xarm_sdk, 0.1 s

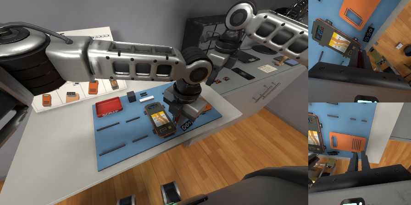R 407 -328 140, 0 0 -100, 50 -86 0, 11. L 305 -157 79, 1 -1 -100, -87 -49 0, 12. Base. Head -15 47. Camera 117 -20 408, 65 -17 -74, -26 -97 0
right.set_servo_cartesian([407.3, -328.0, 139.7, -180.0, 0.1, 30.3])
right.set_gripper_position(83)
left.set_servo_cartesian([305.2, -156.7, 78.8, -179.7, -0.6, -60.9])
left.set_gripper_position(94)
base.move(0.0, 0.0, 0.0)
head.move(-14.9, 47.5)

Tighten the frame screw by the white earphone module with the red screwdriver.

right.set_servo_cartesian([407.2, -327.7, 140.0, -180.0, 0.1, 30.3])
left.set_servo_cartesian([305.6, -155.7, 81.3, -179.9, -0.3, -60.1])
left.set_gripper_position(0)
base.move(-0.1, -0.1, 0.0)
head.move(-15.0, 47.4)
